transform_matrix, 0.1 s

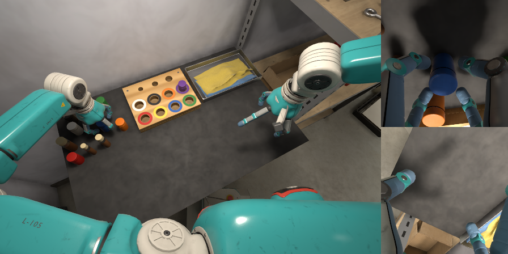R 370 1 171, 1 0 -100, 95 30 1, 92, tips 0 -53 123, 96 0 108, 0 52 123, -96 0 109. L 390 549 44, 2 -1 -100, 46 89 0, 49, tips 0 31 123, 31 0 123, 0 -31 123, -31 0 123. Base. Camera 122 248 642, 41 -3 -91, 2 -100 4
right matrix: -0.305 0.952 0.006 0.370 0.953 0.305 0.001 0.001 -0.001 0.006 -1.000 0.171; gripper: 0.092; thumb: 0.000 -0.053 0.123; index: 0.096 0.000 0.108; middle: 0.000 0.052 0.123; ring: -0.096 0.000 0.109
left matrix: -0.887 0.462 0.017 0.390 0.462 0.887 -0.008 0.549 -0.019 0.000 -1.000 0.044; gripper: 0.049; thumb: 0.000 0.031 0.123; index: 0.031 0.000 0.123; middle: 0.000 -0.031 0.123; ring: -0.031 0.000 0.123
base: 0.000 0.000 0.000

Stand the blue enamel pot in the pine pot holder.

right matrix: -0.304 0.953 0.006 0.370 0.953 0.304 0.001 0.001 -0.001 0.006 -1.000 0.171; index: 0.096 0.000 0.109; middle: 0.000 0.053 0.123; ring: -0.097 0.000 0.108
left matrix: -0.887 0.462 0.017 0.390 0.462 0.887 -0.008 0.549 -0.019 0.001 -1.000 0.045; gripper: 0.047; thumb: 0.000 0.029 0.123; index: 0.030 0.000 0.123; middle: 0.000 -0.029 0.123; ring: -0.029 0.000 0.123
